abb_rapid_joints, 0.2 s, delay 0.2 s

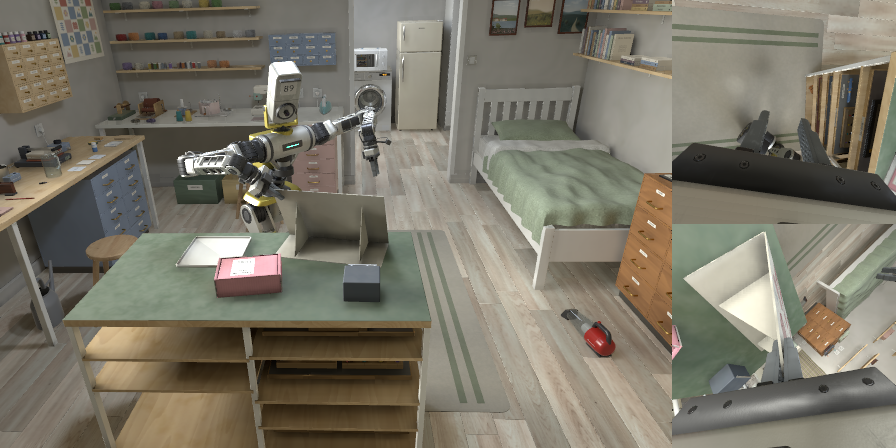R joints 127 82 -116 94 -47 72 -12, 449 -339 1053, 31 66 -69, -45 74 50, 3. L joints 132 76 -124 131 -90 80 -97, 368 292 961, 26 0 -97, 49 -86 13, 41. Torso joints 359. Base. Camera 1789 -1335 1704, -66 62 -42, 70 72 -3
T_ROB_R: MoveAbsJ [127.0,81.9,-115.7,94.3,-46.8,72.1,-11.7], vmax, fine, tool0;
T_ROB_R: g_MoveTo 2.9;
T_ROB_L: MoveAbsJ [131.8,76.3,-123.8,131.2,-90.1,80.2,-96.7], vmax, fine, tool0;
T_ROB_L: g_MoveTo 41.0;
Set_torso [358.6];
Set_base [0.0,0.0,0.0];

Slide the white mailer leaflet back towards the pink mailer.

T_ROB_R: MoveAbsJ [122.9,77.9,-114.5,78.3,-40.5,83.6,-28.7], vmax, fine, tool0;
T_ROB_R: g_MoveTo 3.4;
